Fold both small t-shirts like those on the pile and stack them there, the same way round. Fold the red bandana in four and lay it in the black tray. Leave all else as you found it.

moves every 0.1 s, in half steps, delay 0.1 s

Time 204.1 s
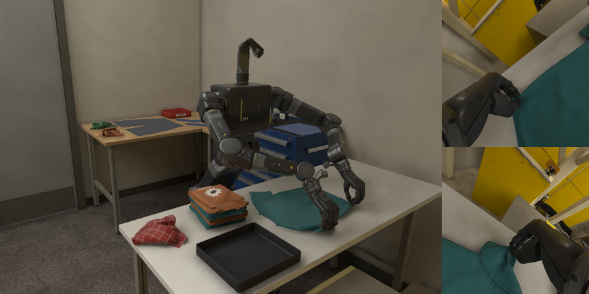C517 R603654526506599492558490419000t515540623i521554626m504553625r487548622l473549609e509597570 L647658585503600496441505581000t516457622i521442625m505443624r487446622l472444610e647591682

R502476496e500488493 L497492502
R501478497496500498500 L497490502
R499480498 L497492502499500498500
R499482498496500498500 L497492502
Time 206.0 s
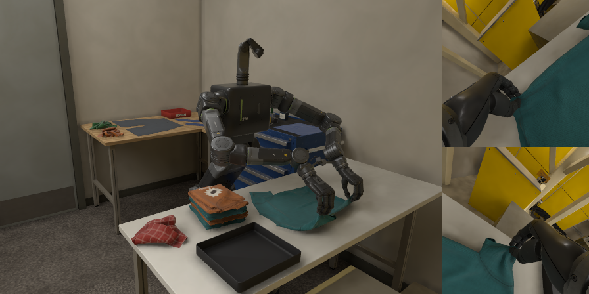C517 R598640532510599487558484420000t515540623i521554626m504553625r487548622l473549609e499594566 L646654586507599491441512580000t517457622i521442625m504443625r487446622l472445610e648591686

R473478534 L493492508494500497500
R471480538497500499500 L493492508494500497500
R471480542497500499500 L492492509494500497500
R468482544496500498500 L492492509495500496500
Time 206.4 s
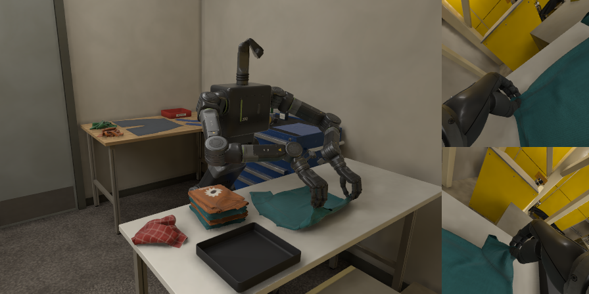C517 R593636539511598485558481420000t515540623i521554626m504553625r487548622l473549609e493594565 L645653588509599487442516580000t517457622i521442625m504443625r487446622l472445610e648592689

R466484545496500498500 L491494512494500494500
R466488545496500498500 L491494512494500494500
R468490544 L489496513493500495500
R468498544496500498500e473504502 L489498513494500497500
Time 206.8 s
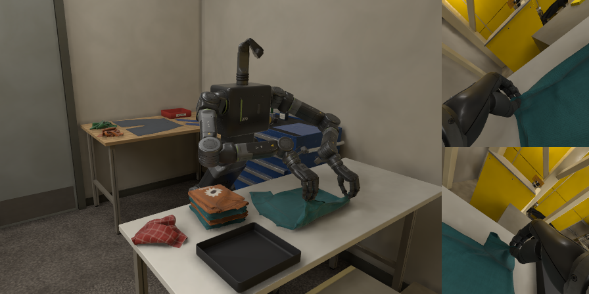C517 R587634548513598482557478421000t515540623i521554626m504553625r487548622l473549609e487596565 L643652590513598483442521579000t517457622i521442625m504443625r487446622l472445610e648593691

R468504544496500498500 L489500513494500497500
R468512544496500498500 L490500515494500494500
R467520542496500498500 L490502515494500494500
R468524541496500498500 L490504515495500496500e500502512
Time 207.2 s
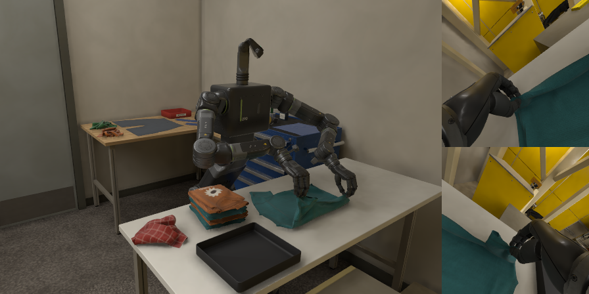C517 R581635556515597480557475422000t515540623i521554626m504553625r487548622l473549609e481598566 L642653592516597479443526578000t517457622i522442625m504443625r487446622l472445610e648595695

R470526540496500498500 L489504513494500497500
R471528538496500498500 L489504513494500497500
R473530537496500498500 L489506513494500497500
R473528534495500496500 L491504512494500494500
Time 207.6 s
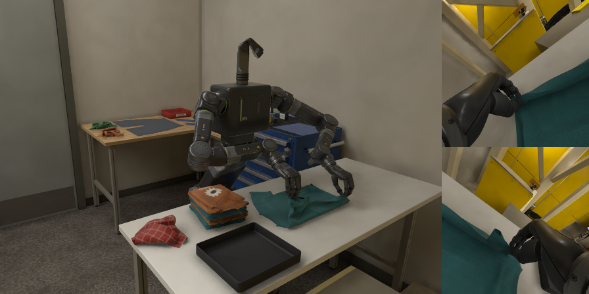C517 R575641564517596477556472422000t515541623i521554626m504553625r487548622l473549609e477603569 L640654594518595475444531577000t517457622i522442625m504443625r487446622l472445610e647596697

R475528533e481516511 L491506512494500494500
R476530530496500498500e484514512 L491508512495500496500
R480530525496500498500 L492508509495500496500
R482532524496500498500 L492508509495500496500
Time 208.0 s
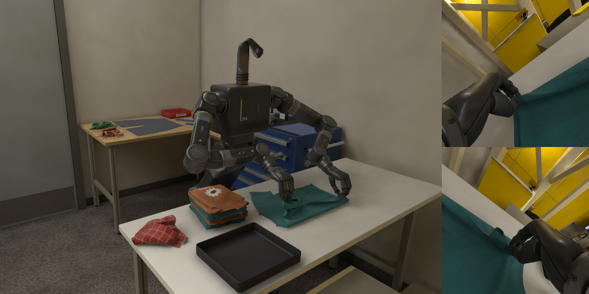C517 R570647570518595474556468423000t515541623i521554626m504553625r487548622l473549609e473606572 L639655596521594472445535576000t517457622i522442625m504443625r487446622l472445610e646598699

R484532521496500498500 L493508508
R487530517 L493508508496500498500
R489528513 L495508507496500498500t500491497
R491528512 L494510506496500498500
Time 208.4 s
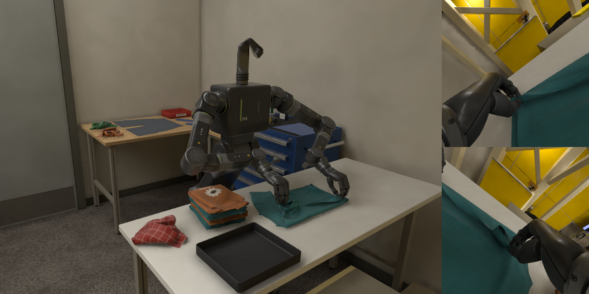C517 R568653573520594472555466424000t515541623i521554626m504553625r487548622l473549609e471609575 L637657598523592469446538575000t517457622i522442625m504443625r487446622l472445610e645600701

R493526511 L496508505496500498500r500501500
R494516506 Li499509497
Lm500504498
Lt500491496
